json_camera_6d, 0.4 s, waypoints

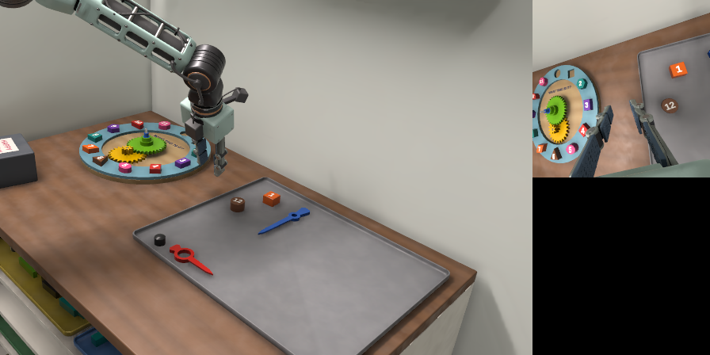R -125 -36 1239, -4 58 81, 78 53 -34, 38. Base. Camera 639, 8 -88 -46
{"arm": {"position": [-0.125, -0.036, 1.239], "rotation": [0.625, -0.621, 0.474, 0.780, 0.528, -0.336], "gripper": 0.038}, "base": [0.000, 0.000, 0.000]}

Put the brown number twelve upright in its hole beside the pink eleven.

{"arm": {"position": [-0.060, 0.021, 1.195], "rotation": [0.267, -0.811, 0.520, 0.962, 0.190, -0.197], "gripper": 0.038}, "base": [0.000, 0.000, 0.000]}
